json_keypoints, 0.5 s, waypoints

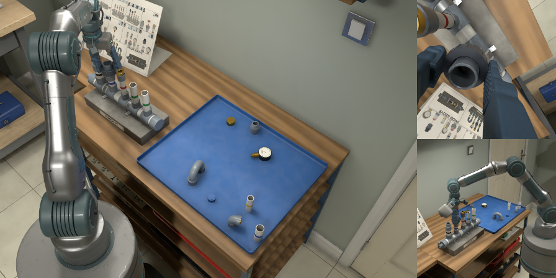R 485 428 204, 0 -1 -100, -58 81 0, 55. Base. Camera -138 -607 1209, 48 40 -78, 65 -76 1
{"arm": {"points": [485.9, 428.3, 324.3, 507.0, 397.0, 204.3, 463.6, 458.0, 204.2]}, "base": [0.0, 0.0, 0.000]}

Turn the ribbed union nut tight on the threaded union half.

{"arm": {"points": [500.1, 433.0, 323.5, 502.9, 395.7, 203.6, 496.5, 469.8, 203.5]}}
